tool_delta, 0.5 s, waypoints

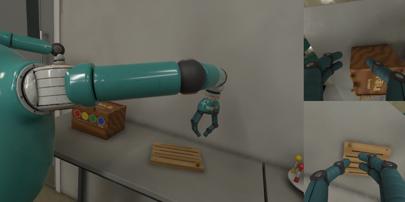R 251 362 820, -6 100 -1, -99 -6 -12, 16, tips 0 -17 146, 12 16 146, -12 16 146. L -427 366 1139, 23 96 -15, 54 0 84, 50, tips 0 34 145, 12 -33 147, -12 -33 147. Base. Camera 541, 4 29 96, 99 -12 0

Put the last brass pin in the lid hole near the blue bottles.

R506483603501500502499t500500500i500500500m500500500 L500500500500500500499t500500500i500500499m500500500 B500500500
